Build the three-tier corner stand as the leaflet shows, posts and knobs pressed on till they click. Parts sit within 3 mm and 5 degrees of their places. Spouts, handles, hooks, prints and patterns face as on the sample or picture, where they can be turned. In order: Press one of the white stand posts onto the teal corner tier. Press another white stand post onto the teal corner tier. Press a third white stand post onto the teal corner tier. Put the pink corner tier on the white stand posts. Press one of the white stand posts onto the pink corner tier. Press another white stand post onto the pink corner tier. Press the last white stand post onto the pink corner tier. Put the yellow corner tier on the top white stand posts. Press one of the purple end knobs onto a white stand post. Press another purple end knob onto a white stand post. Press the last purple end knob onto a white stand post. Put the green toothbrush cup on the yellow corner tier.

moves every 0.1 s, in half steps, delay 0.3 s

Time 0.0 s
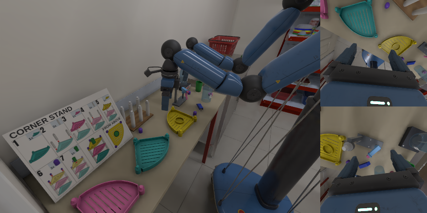C533 R544606508488599503510498600094e619573475 L507592398495600502521499598094e581560372

hold
R496486505
R492468512500502500500
R483452518502504513500
R475440517503502535500
R476440513503502546500
R480448508504502544500
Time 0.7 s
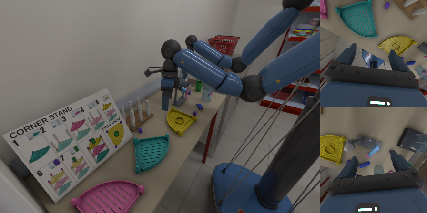C533 R540598511480598504511498599094e617572477 L507592398495600502521499598094e581560372

R486462504503500533500
R489474502501500522500
R493484502500500513500
hold
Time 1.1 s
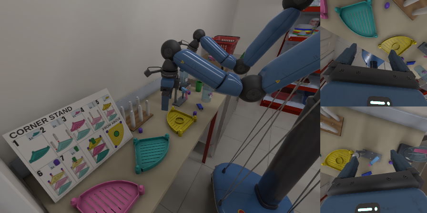C533 R537588513455589506512499599094e624575476 L507592398495600502521499598094e581560372

L500500500
R500500500
hold
B501501499
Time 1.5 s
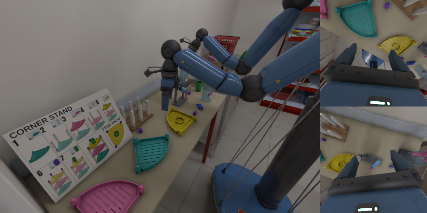C533 R536586513450586506512500599094e625576475 L507592398495600502521499598094e581560372

B504505495
B509510490
B514515485
B518519481
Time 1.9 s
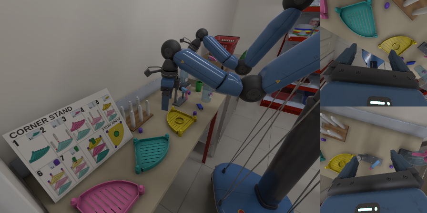C533 R536586513450586506513500599094e625576475 L507592399495600502521499598094e580560372

B521522476
B524526472
B527529469
B530531467
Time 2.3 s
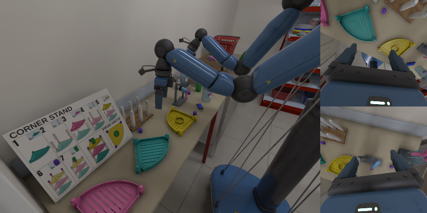C533 R534586514451586509519500598094e621576471 L498592402495600502527499596094e569560371

B532532465
B533534464
B533535463
B533534463
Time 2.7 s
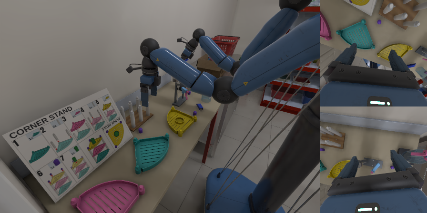C533 R531586516452586514529500596094e612576464 L483592408496600502537499593094e551560370

B533533464
B531532466
B529531467
B527528470
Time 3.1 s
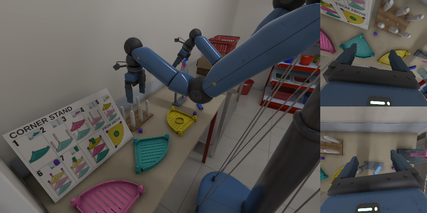C533 R526586519454586520541500591094e602576458 L465592417496600503548499588094e531560371

B524525473
B520522477
B516518481
B512513486
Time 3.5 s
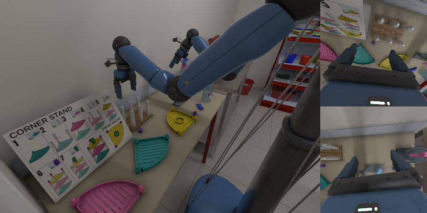C533 R523586521456586524548500588094e593576453 L455592425496600503555499584094e514560374

B508508491
B504504496
hold
hold
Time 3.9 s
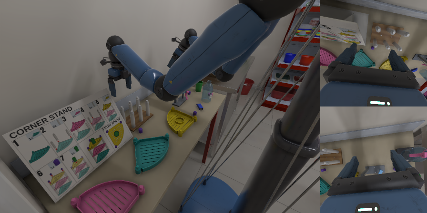C533 R522586522457587526552500586094e589576451 L449592429497600503559499581094e506560376

hold
hold
hold
L512522496504498508460
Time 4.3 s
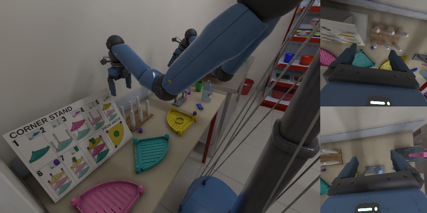C533 R523586522457586526552500585094e589576451 L450592430496600503559499581094e506560376

L525544494509494518460
L532566494517490531460
L531578496522486539500
L522578497524486536465
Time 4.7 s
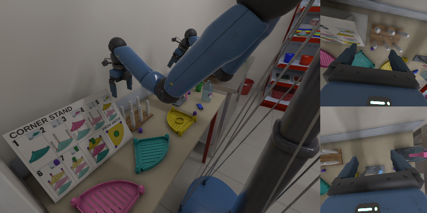C533 R522586522457587526552500585094e589576451 L452597429490599506557501582094e511566372

L510568501522490529500
L503552503514494520500
L499534502507496511500
L499516502
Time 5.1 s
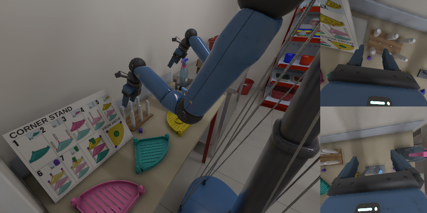C533 R523586522457586526552500585094e589576451 L457613429464591520549501587047e528577358

hold
hold
hold
hold
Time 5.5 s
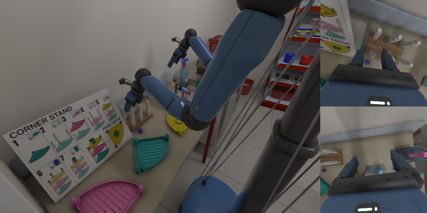C533 R522586522457586526552500585094e589576451 L456618429459588522547500588047e531578355

hold
hold
L500520500502500501500
L500540500
L500554500
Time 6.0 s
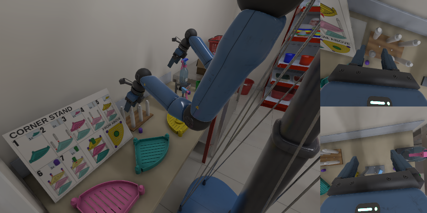C533 R522586522457586526552500585094e589576451 L457618429459589522547500588047e531578355

L500556500
L501550498
L500542500500500500481
L500532500
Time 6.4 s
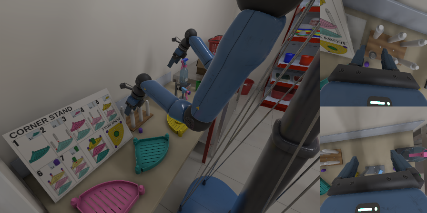C533 R522586522457586526552500585094e589576451 L456627429459588522547500588047e532579355

L502522501
hold
hold
hold
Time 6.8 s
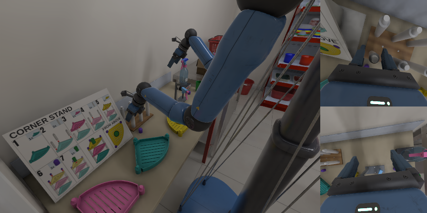C533 R522586522457586526552500585094e589576451 L456636429459588522547500588047e532578355

L500500500500500500471
hold
hold
hold
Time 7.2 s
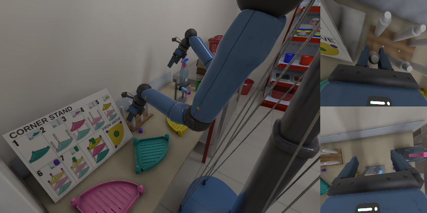C533 R522586522457586526552500585094e589576451 L457637429459588522547500588027e532578355

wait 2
L500482500
L501464496
L512458485500498500500
L523460470500494500500
L537466449500490500500
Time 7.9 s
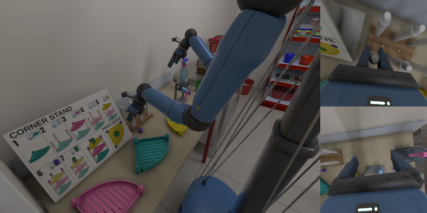C533 R522586522457586526552500585094e589576451 L457633429459588522547500588026e532579354

L547476430500488500500
L548486415500484500500
L544492409500478500500
L536496407500476500500
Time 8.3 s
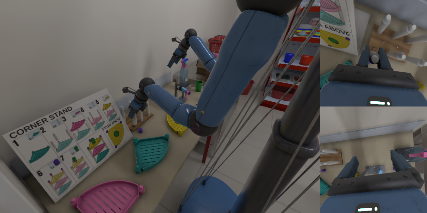C533 R522586522457586526552500585094e589576451 L464625418457588520541499591026e540581345

L529500402498472499500
L522502400498468499500
L516500400500466500500
L511500400500464500500
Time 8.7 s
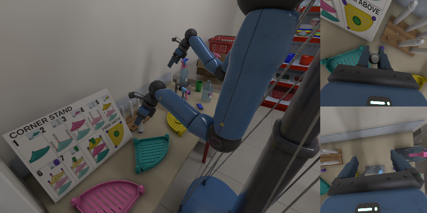C533 R522586522457586526552500585094e589576451 L472624400455588514527499596026e552582331

L509500401500464500500
L507500413497468501500
L505500430497472501500
L502500452500480500500
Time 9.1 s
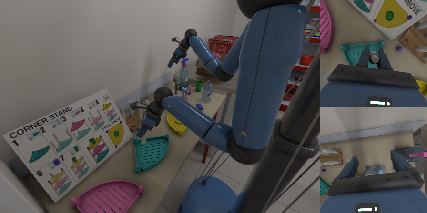C533 R522586522457586526552500585094e589576451 L476624378453588502501499600026e562580322

L502502469500488500500
L501500485
L501500496498498499500
hold
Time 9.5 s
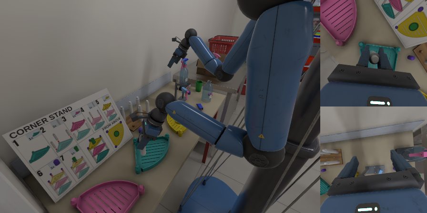C533 R522586522457586526552500585094e589576451 L477624364454588492482499598026e568579320

L500500500500500500500
hold
L500498500
hold
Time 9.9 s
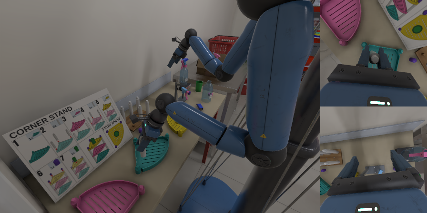C533 R522586522457586526552500585094e589576451 L477625363454588491481499598026e568579320

hold
L493502485
L483504469
L480508461
L480510461
L483512471
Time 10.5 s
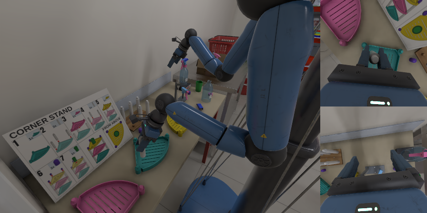C533 R522586522457586526552500585094e589576451 L476625361454588491481500598026e569579321

L489512482
L494508492
L499508497
L500512500
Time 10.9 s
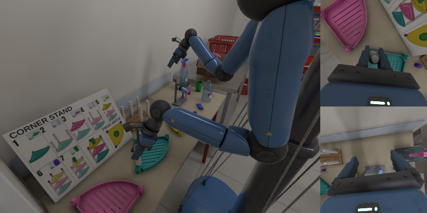C533 R522586522457586526552500585094e589576451 L472627354454588492481499598026e571579324

L500516500
L500518500
L500518500
L500518500
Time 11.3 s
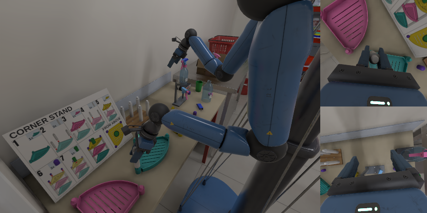C533 R522586522457586526552500585094e589576451 L471630353454588491481500598026e571579324

L502516501
L503524499
L501528498
L501528498
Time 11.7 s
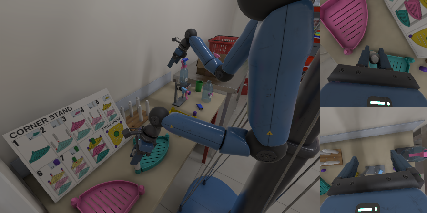C533 R523586522457586526552500585094e589576451 L471632353453588491481500598026e571579324

hold
hold
L503516499499500496510
L503506499499500496522
L501504498
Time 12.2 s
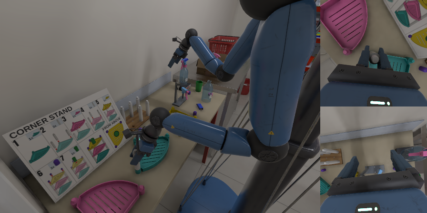C533 R523586522457586526552500585094e589576451 L471633353452587492481499598026e571579324

hold
hold
hold
hold
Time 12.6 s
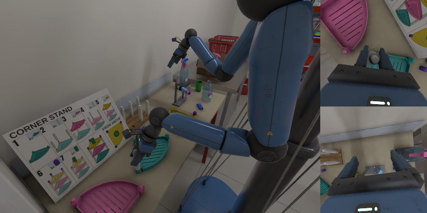C533 R522586522457587526552500585094e589576451 L471633353454588492481499598048e571579324

hold
hold
L500478500
L500454500
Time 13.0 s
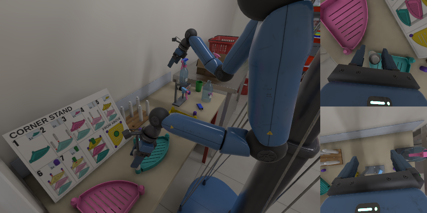C533 R523586522457586526552500585094e589576451 L471633353454588492481499598048e571579324

L499432502500502500500
L497414508500504500500
L494402517500508500500
L491398526500512500500
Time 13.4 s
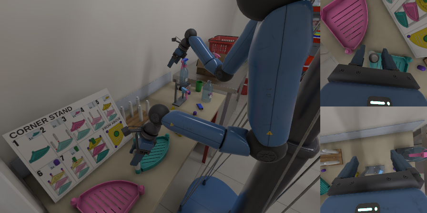C533 R522586522457586526552500585094e589576451 L471626353454588492481499598048e571579324

L485400537500516500500
L483404549500518500500
L482412566500522500500
L482422578500524500500
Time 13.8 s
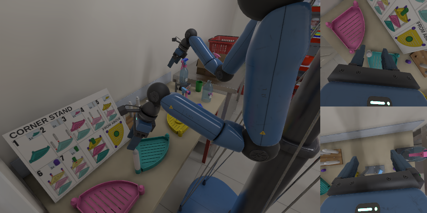C533 R522586522457586526552500585094e589576451 L470604358453588495489499599048e562581327

L480436588500526500500
L482446595500528500500
L486458601500530500500
L491470607499530502500
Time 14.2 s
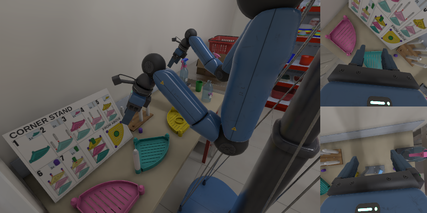C533 R522586522457586526552500585094e589576451 L465584375452588505508499600048e544582337

L494484610499528502500
L498494611502526501500
L500506610502526501500
L503518609502524501500
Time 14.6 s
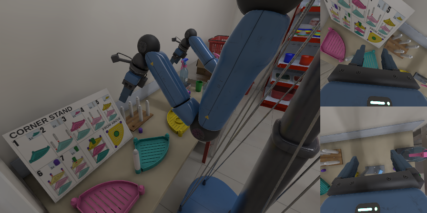C533 R522586522457586526552500585094e589576451 L462577396454588513528501596048e532579350

L508536604502522501500
L510550599502520501500
L512566587502516501500
L513578572502512501500
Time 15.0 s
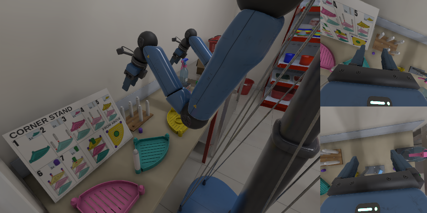C533 R522586522457586526552500585094e589576451 L463580421457588522546500589048e529577359

L513592555502510501500
L512600540502508501500
L507596523
L504584512503502499500
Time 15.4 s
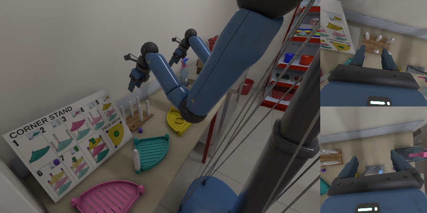C533 R522586522457586526552500585094e589576451 L465595439459587527556501583048e530576362

L501562503
L501538498500500500500
L501516498
L501506498
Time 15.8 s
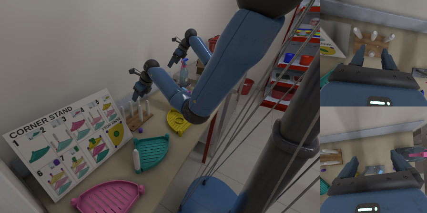C533 R522586522457586526552500585094e589576451 L467615444461587528558500581048e532577361

hold
hold
hold
L498518499
